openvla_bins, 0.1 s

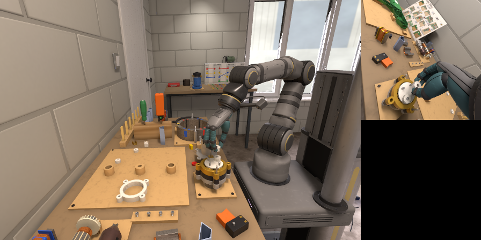R 106 77 521, 3 94 33, -85 20 -49, 12, tips 13 26 104, 20 50 105, 5 51 105. Base. Camera 383, -3 -94 -33

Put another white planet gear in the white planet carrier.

129 133 129 128 128 128 0 128 128 128 128 128 128 128 128 128 128 128 128
